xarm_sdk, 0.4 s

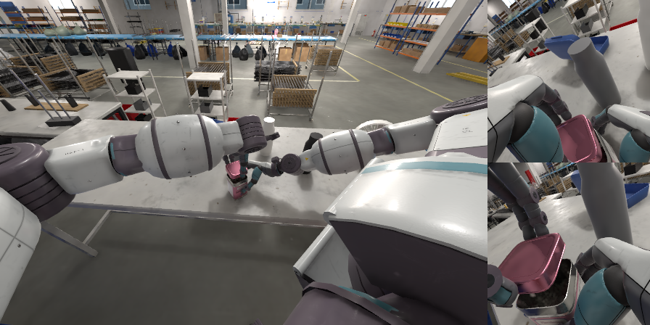R 472 -352 976, 15 79 -60, 96 -26 -10, 69, tips 22 12 154, 30 100 155, 5 103 155. L 478 -338 1088, 1 0 -100, -99 14 -1, 75, tips 22 -9 154, 29 -104 154, 5 -106 154. Head -40 43. Camera 94 -54 1552, 56 -47 -68, -65 -76 0
right.set_servo_cartesian([472.4, -351.6, 975.7, -170.2, -52.8, 67.3])
right.set_gripper_position(494)
right.move_thumb(22.0, 12.3, 153.6)
right.move_index(29.7, 100.4, 154.8)
right.move_middle(5.5, 103.5, 154.6)
left.set_servo_cartesian([477.5, -338.5, 1088.2, -179.7, 0.3, -97.8])
left.set_gripper_position(537)
left.move_thumb(21.8, -9.3, 153.6)
left.move_index(29.4, -103.9, 154.4)
left.move_middle(5.5, -105.9, 154.4)
head.move(-40.4, 42.9)

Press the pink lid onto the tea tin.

right.set_servo_cartesian([472.3, -351.6, 975.5, -169.8, -52.8, 66.9])
right.set_gripper_position(384)
right.move_thumb(22.9, 34.0, 151.5)
right.move_index(29.5, 86.9, 153.5)
right.move_middle(5.6, 94.6, 153.5)
left.set_servo_cartesian([478.9, -338.1, 1078.3, -179.4, 0.9, -98.2])
left.set_gripper_position(431)
left.move_thumb(23.5, -39.8, 150.4)
left.move_index(29.4, -84.0, 152.3)
left.move_middle(5.9, -96.4, 153.2)
